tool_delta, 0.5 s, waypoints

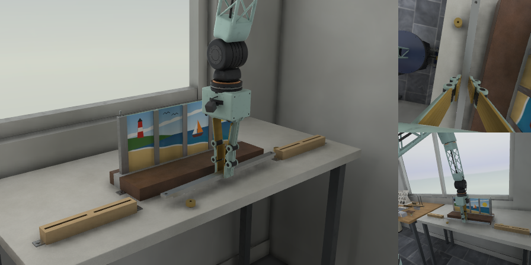R 78 521 1273, 0 100 0, -70 0 72, 22. Base. Camera 567, 0 31 95, 100 -1 0

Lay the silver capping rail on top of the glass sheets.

R500518296500500500478 B500500500
